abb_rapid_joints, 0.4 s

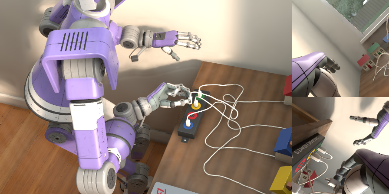R joints 23 43 -79 123 -91 -55 15, 316 -39 127, 99 -17 -4, 17 98 5, 6, tips 14 36 124, 25 57 126, 5 56 125, -10 42 56. L joints -29 11 2 135 -2 0 1, 317 192 117, 70 2 -71, -70 21 -69, 96, tips 15 12 123, 21 -106 124, 4 -107 125, -13 -107 122. Torso joints 442. Base. Camera 383 -972 1260, -14 64 -76, 99 4 -15
T_ROB_R: MoveAbsJ [23.5,43.2,-79.4,123.3,-90.9,-54.5,15.5], vmax, fine, tool0;
T_ROB_R: g_MoveTo 5.7;
T_ROB_R: Set_thumb [14.5,36.0,124.0];
T_ROB_R: Set_index [24.7,57.2,125.8];
T_ROB_R: Set_middle [5.2,56.1,125.2];
T_ROB_R: Set_ring [-10.0,42.1,55.9];
T_ROB_L: MoveAbsJ [-29.1,10.8,1.8,134.6,-1.9,0.4,0.8], vmax, fine, tool0;
T_ROB_L: g_MoveTo 96.0;
T_ROB_L: Set_thumb [15.1,12.2,123.0];
T_ROB_L: Set_index [21.1,-105.6,124.2];
T_ROB_L: Set_middle [4.0,-106.9,125.0];
T_ROB_L: Set_ring [-12.6,-106.7,121.6];
Set_torso [442.4];
Set_base [0.0,0.0,0.0];

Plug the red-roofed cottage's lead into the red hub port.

T_ROB_R: MoveAbsJ [23.9,41.7,-80.1,117.5,-96.4,-55.7,22.5], vmax, fine, tool0;
T_ROB_R: g_MoveTo 0.0;
T_ROB_R: Set_thumb [16.8,57.0,116.0];
T_ROB_R: Set_index [22.0,45.8,121.6];
T_ROB_R: Set_middle [5.4,46.7,120.8];
T_ROB_R: Set_ring [-9.9,42.2,55.9];
T_ROB_L: Set_thumb [15.0,12.0,123.1];
T_ROB_L: Set_index [20.8,-106.4,124.0];
T_ROB_L: Set_middle [3.9,-106.7,125.1];
T_ROB_L: Set_ring [-12.6,-106.9,121.5];
Set_base [-0.1,0.1,0.0];
